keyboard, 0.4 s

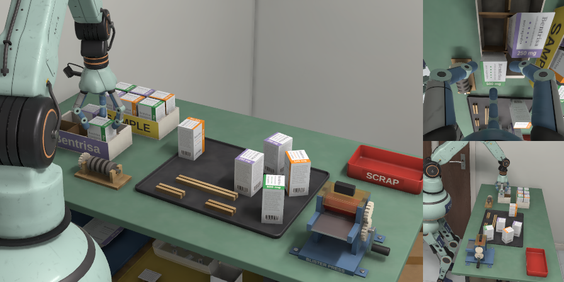R -278 744 1464, 0 100 0, 84 0 54, 65, tips 0 -40 146, 35 20 146, -35 20 146. Base. Camera 843, 0 48 88, 100 0 0

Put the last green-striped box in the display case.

> d32 r20 s22
